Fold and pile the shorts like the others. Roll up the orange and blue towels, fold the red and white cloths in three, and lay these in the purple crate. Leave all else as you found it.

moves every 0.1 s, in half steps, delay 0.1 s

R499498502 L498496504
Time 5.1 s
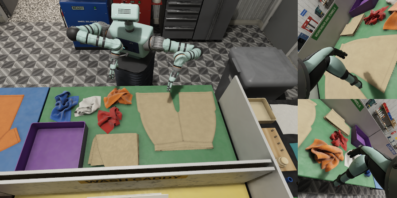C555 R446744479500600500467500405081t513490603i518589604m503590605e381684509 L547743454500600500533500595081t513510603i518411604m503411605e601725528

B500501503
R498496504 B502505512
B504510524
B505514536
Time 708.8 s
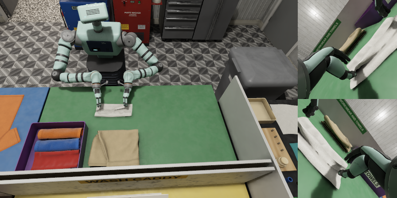C555 R421775431503592460517460410036t512515605i518564605m503564605e341752477 L468775434503592460504540592037t512485605i518436606m504436605e527760517

L499496502
hold
hold
R500498491506500501500m500499500e504486491 L498496490509500500500i500501500
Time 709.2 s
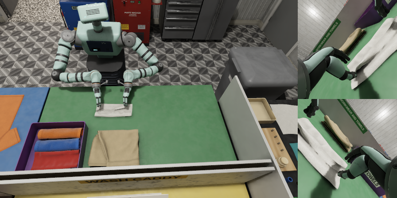C555 R421774431503592461517461409040t512513605i518565605m503566605e341752476 L468775434503592461504539592040t512487604i518434606m504435606e527759517

R502498477515500501500t500501500i500499500e509476486 L498496477517500501500t500499500m500501500e492480465
R505498467522500501500 L496496467522500501500
R506496463523498502500 L496496463524502500500i500501500
R505496461526498501500t500501500i500499500m500499500 L495498460526502501500m500501500
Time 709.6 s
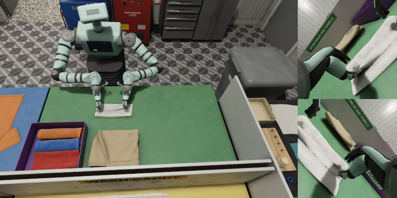C555 R422775426502596473517473405038t512514605i518565605m503565605e343748474 L468775429502596473504526596038t512486604i518435606m504435605e525756511

R506496459528498502500 L495496458526500501500
R506494459526500501500t501505499i500497499m500498499 L495496458526500501500t500499500i500501500m500501500
R504496462524500500500t500501500i500499500m500499500 L496496461524502500500
R505496467522498501500 L496496467522502501500t501495499i500504499m500502499
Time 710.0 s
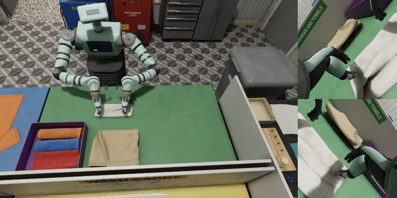C555 R424775417500600493518493402034t513516604i518563605m504563605e349742472 L468776420500600494505506600037t512486604i518436606m504436605e520751500

R503498475518498500500t500500501i500499500m500499500 L497496474517500501500t500498500i500502500m500502500
R501510485513500500500t500504500i500498500 L499510484513500500500t500497500i500503500
R499526493511500501500t500502500m500498500 L499526493513500500500t500500501i500501500m500501500
R498532495513500501500t500504499i500498500 L498532495513500501500t500498500i500502500m500501500
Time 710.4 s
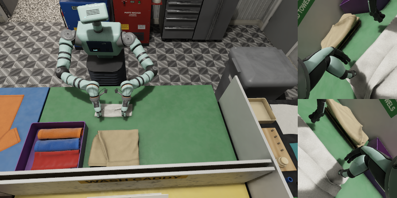C555 R424777412499600507519507402032t513518605i518562605m504562605e356738471 L467778415500600507506493600031t513482604i518439605m504438605e514748493

R499532497512500499500t500501500m500498500 L498530495511500501500t500493499i500505499m500503499
R498522499503500499500t500504499i500498500m500499500 L498520499502500501500t500499500i500501500m500502500
R498510504494500499500t500499500i500499500m500498500 L498510504494500499500
R497506505489500499500t500499500m500499500 L499504506489500499500t500502500
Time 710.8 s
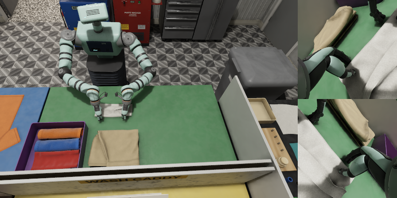C555 R425784411499599512519512403027t513521604i518560605m504561605e359740471 L467784414499599512506488599026t513479604i518442605m504440605e511750492

R497506505489500499500t500501500i500498500m500498500 L497504505489500499500t500499500i500501500m500502500
R497502505t500503500i500499500m500499500 L498504504t500496500i500502500m500501500
R497500505500500500500t500507499i500496500m500498500 L498504504t501492498i500504499m500502499
Rt501510498i500494499m500497499 L499504506503500499500t501490498i500507499m500503499
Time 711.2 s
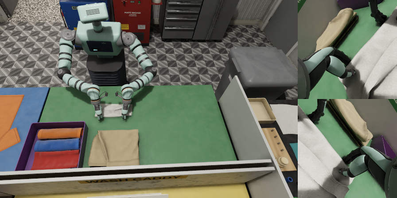C555 R425785412500600506519506402024t513522604i518558605m504559605e357742472 L467785414499600506506494600024t513478604i518442605m504442605e513752494

R497500505504500500500t500506498i500496499 L498502508504500500500t500494499i500505499m500502500
Rt500506499i500495499m500497500 L498502508504500500500t500495499i500504499m500502500
R499498506504500500500t500505499m500497500 L499502506504500500500t500495499i500504499m500502500
R499498506506500501500 L499502506506500501500m500502500
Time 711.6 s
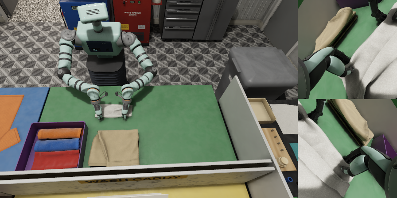C555 R424785412500600509519508402012t513530603i518553604m504555604e357742472 L467785415499600508506492599012t513471603i518447604m504444604e513752494

R497498505506500501500t500504499i500497499m500498500 L499500506506500501500m500502500
R497498505506500501500i500497499m500498500 L497500505507500499500t500497499i500503500
R499498506506500501500t500503500 L497500507509500500500t500497499m500502500
R499498506506500501500i500498500 L499500506509500500500t500497499i500503499
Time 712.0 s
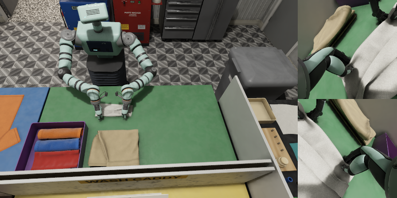C555 R424785413499599513519513403006t513533602i518550603m504552604e357742472 L467785416499599512506488599008t514469602i518449604m504446604e512751493

R497498505506500501500i500498500m500499500 L499500506509500500500m500502500
R498498504509500500500t500503499i500497500m500498500 L497500505509500500500t500497500i500502500
R498498504511500501500 L498500504509500500500
R498498504511500501500t500504499i500497499m500498500 L498500504511500501500
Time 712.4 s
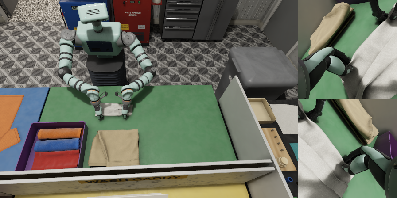C555 R424785414499598519519519404003t513534602i518549604m504551604e359741472 L467785417499598519506481598004t514467602i518451604m504449603e511750492

R498498504511500501500 L498500504513500501500t500497499i500503499m500501500
Ri500497499 Lm500501501
R498498504503500499500m500498500 Lt500497499m500501501
hold
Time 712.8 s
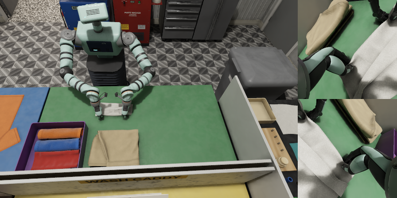C555 R424785414498597525519525405002t513534603i518548604m504550604e361740472 L467785417498597525506475597002t514466602i518452603m504450603e510748490

Rt500504499
Ri499497500
Li499503500
Rt500504499i500496499m500499500
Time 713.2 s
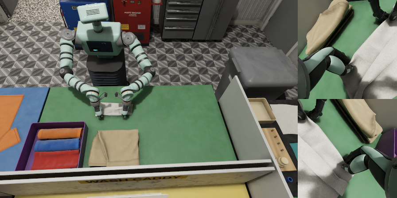C555 R424785414498597526519526405000t513535603i517547604m504549604e361740472 L467785417498597525506475597002t514466602i518452604m504450603e510748490

Rm500498500 Lt500496499m500501501
Rt501505498 L500500504m500501500
Ri500496499 Lt500495499i500503499m500501500
Lm500501500
hold
Lt500494498i500504499m500502500
hold
R498494504502500501500 L498496504503500499500
R498486504 L500490504504500500500
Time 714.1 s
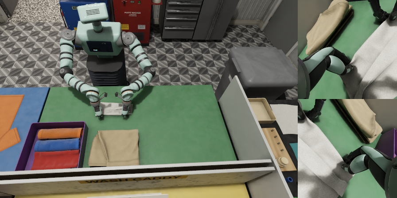C555 R424785414498597526519525405000t513535603i518546604m504547604e361740472 L467785417498597525506475597001t514466603i517453604m504451604e510748490

R497480505504500500500 L500482504506500501500
R497474507507500499500 L499474506506500501500
R496470509506500501500 L499470511506500501500
R497470512506500501500 L499468511507500499500
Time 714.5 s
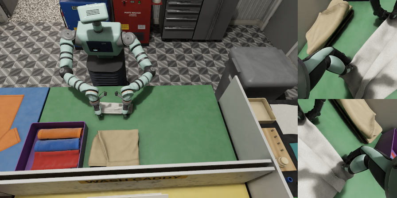C555 R424781415498595530519530406000t513535603i518546604m504547604e362738471 L467781418498595530506470595001t514466603i517453604m504451604e510746489

R497470512504500500500 L498468510
R497468512500500500500e494482495 L497468512500500500500
R497466516496500500500 L498468514496500500500
R496466518491500500500 L499466517491500500500
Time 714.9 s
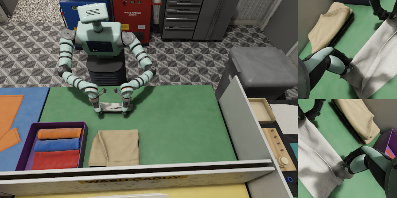C555 R424775417498595531519531407000t513535603i518546604m504547604e361735470 L467775420498595531506469595001t514466603i517453604m504451604e511742488

R496468518487500499500 L499466517487500499500
R496470518487500499500 L499470517487500499500
R497472516489500499500 L497472516489500499500
R499474517491500500500 L497474516489500499500
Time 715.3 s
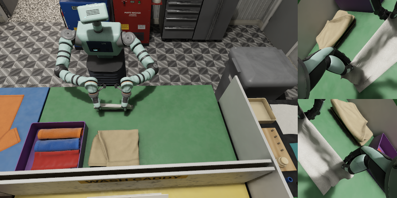C555 R424769420498597522519522404000t513535603i518546604m504547604e355733469 L467769423499597523506477597001t514466603i517453604m504451604e515741491

R497476516492500498500 L497476516491500500500
R498478514492500498500 L498480514493500501500
R498484510 L498484510496500500500
hold
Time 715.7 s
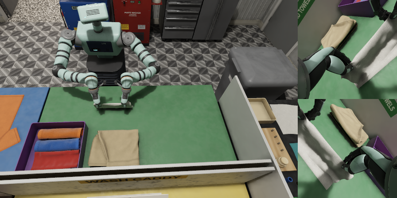C555 R423765423499599516519516403000t513535603i518546604m504547604e352732469 L467765426499599517506484598001t514466603i517453604m504451604e518739493

hold
hold
hold
R498480504494500499500 L498480504496500500500
